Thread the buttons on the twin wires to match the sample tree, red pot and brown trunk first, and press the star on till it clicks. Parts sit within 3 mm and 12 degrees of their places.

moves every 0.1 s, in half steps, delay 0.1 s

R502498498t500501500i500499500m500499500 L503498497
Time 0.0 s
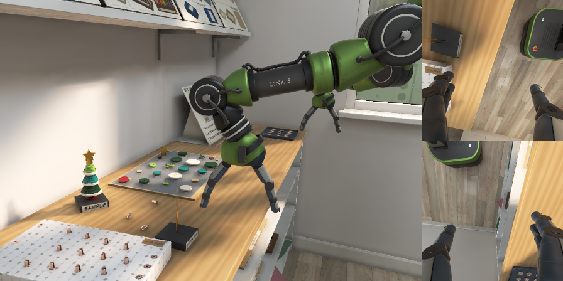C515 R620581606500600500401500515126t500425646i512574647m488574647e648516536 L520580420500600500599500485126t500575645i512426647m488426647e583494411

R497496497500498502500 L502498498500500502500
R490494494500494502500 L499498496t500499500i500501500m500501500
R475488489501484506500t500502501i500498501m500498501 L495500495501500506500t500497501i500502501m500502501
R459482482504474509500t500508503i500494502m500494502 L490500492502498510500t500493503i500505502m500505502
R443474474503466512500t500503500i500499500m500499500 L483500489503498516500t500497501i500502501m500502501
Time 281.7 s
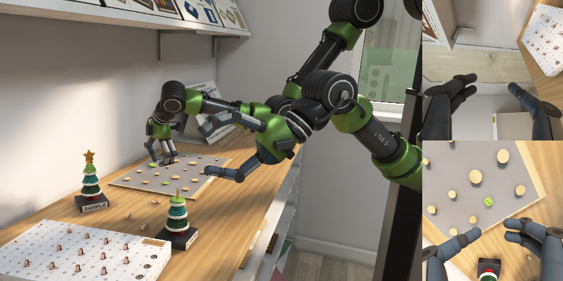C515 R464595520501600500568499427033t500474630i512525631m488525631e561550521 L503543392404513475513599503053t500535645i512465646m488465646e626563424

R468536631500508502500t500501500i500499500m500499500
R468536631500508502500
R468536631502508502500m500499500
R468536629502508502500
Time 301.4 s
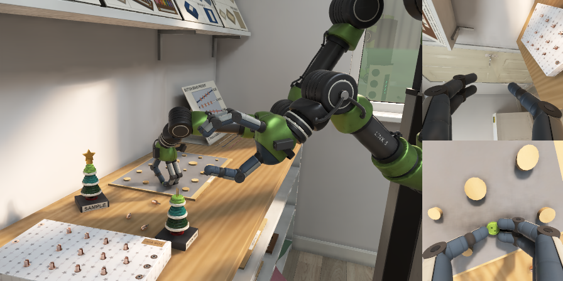C515 R469614524500600501573500432012t500486629i512515631m488514631e567553524 L503543392404513475513599503053t500535645i512465646m488465646e626563424

hold
hold
R502490500498500500500t500503499
R504476496i500495498
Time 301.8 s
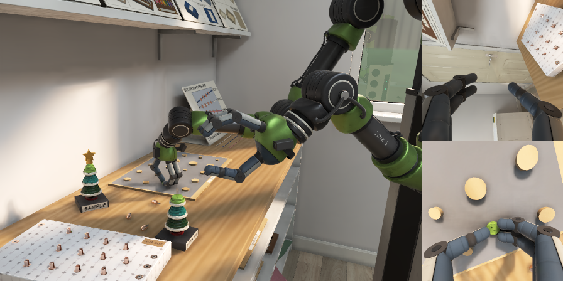C515 R469614524500600501573500432010t500487628i512515631m488514631e567553524 L503543392404513475513599503053t500535645i512465646m488465646e626563424

R506458471498502500500t500504498i500495497m500496498
R512444443498506500500t500505497
R515440409500508500500
R519440386500510500500
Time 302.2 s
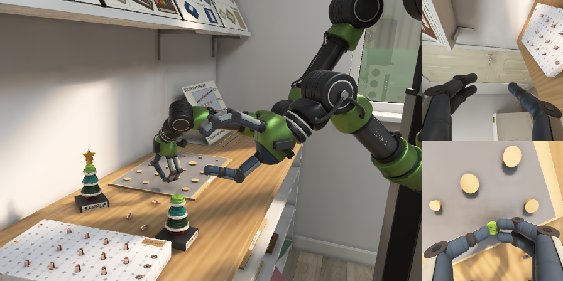C515 R469608519500600499572500431010t500487629i512515631m488513630e567554523 L503543392404513475513599503053t500535645i512465646m488465646e626563424

R520442372500510500500
R522444368500512500500
R522444366500512500500
R522444366500512500500
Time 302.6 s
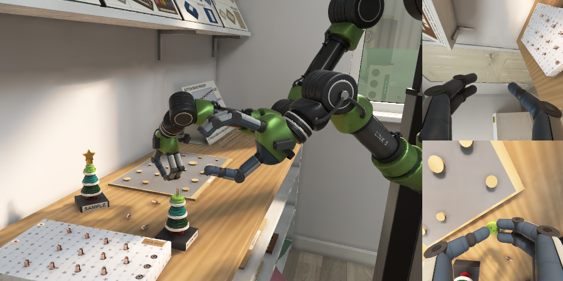C515 R472599498500600500568500427010t500487629i512515631m488513630e566552516 L503543392404513475513599503053t500535645i512465646m488465646e626563424

R524444366500510498500
R524444366498510498500
R522444366498510498500
R522444368500512500500
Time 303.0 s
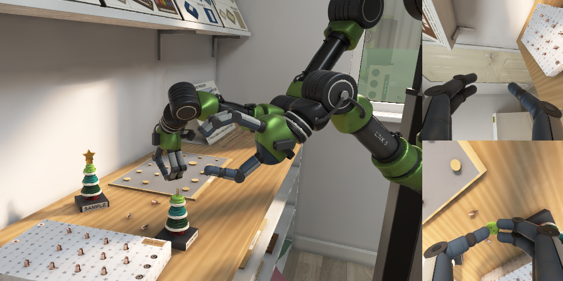C515 R476590477500600500563500423010t500487629i512515631m488513630e563547505 L503543392404513475513599503053t500535645i512465646m488465646e626563424

R522444368500512500500
R524446368500512500500
R522456374500510500500
R521470384498510500500
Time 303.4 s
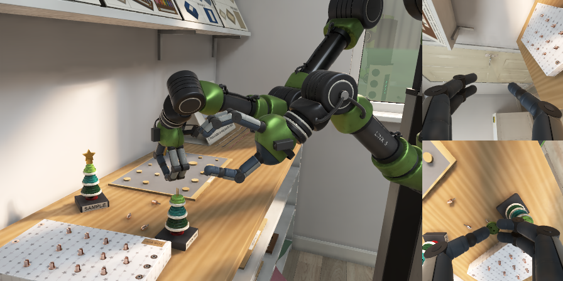C515 R479581455500600500558500419010t500487629i512514631m488513630e559539493 L503543392404513475513599503053t500535645i512465646m488465646e626563424

R515488413
R511502441
R508508471500502500500
hold
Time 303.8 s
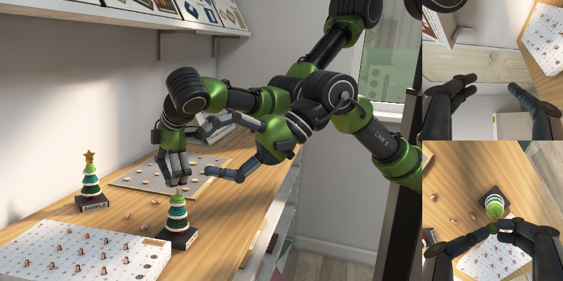C515 R481579441500600500555500417010t500487629i512514631m488513630e556531483 L503543392404513475513599503053t500535645i512465646m488465646e626563424

R502502498
Rt500506497i500496499m500497499
hold
R502498502
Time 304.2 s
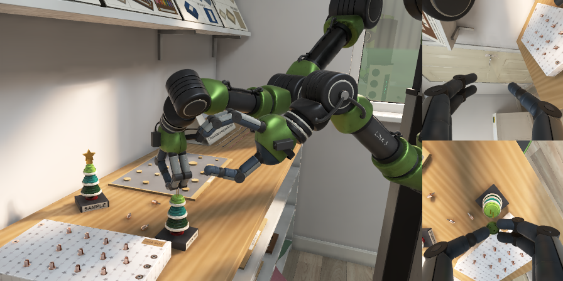C515 R481580440500600500555500416010t500487629i512515631m488514631e556530482 L503543392404513475513599503053t500535645i512465646m488465646e626563424

Rt500505497
Rt500504497i500496498m500498498
hold
hold
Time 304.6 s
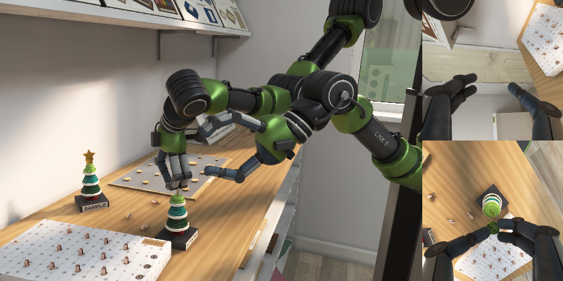C515 R481580440500600500555500416010t500488628i512515632m488514631e556530482 L503543392404513475513599503053t500535645i512465646m488465646e626563424

Rt500504498m500497499
hold
hold
hold
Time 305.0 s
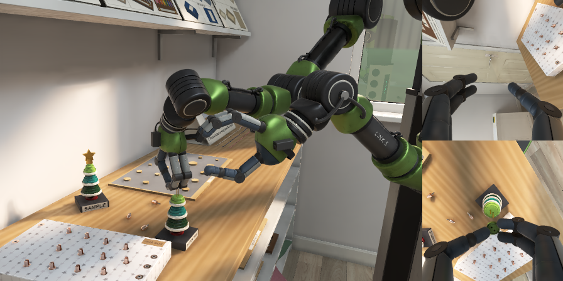C515 R481580440500600500555500416010t500488628i512515632m488514631e556530482 L503543392404513475513599503053t500535645i512465646m488465646e626563424

hold
R502498504
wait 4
R504498504
R508498505
R511498509
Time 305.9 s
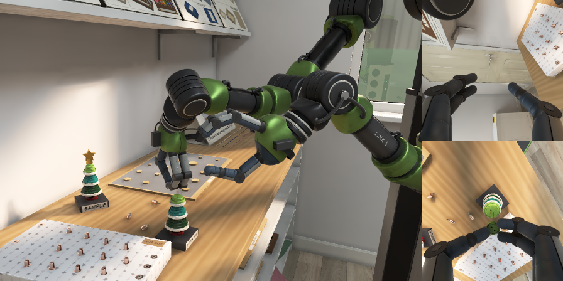C515 R481580440500600500555500416010t500488628i512515632m488514631e556530482 L503543392404513475513599503053t500535645i512465646m488465646e626563424

R513498509500502500500
R513498511
R513498509
R513498509
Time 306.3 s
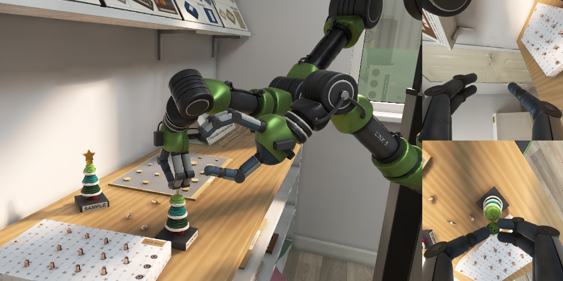C515 R483580441500600500554500416010t500488628i512515632m488514631e557532483 L503543392404513475513599503053t500535645i512465646m488465646e626563424

R513500509502500498500
R511504509
R508508505
R506510504
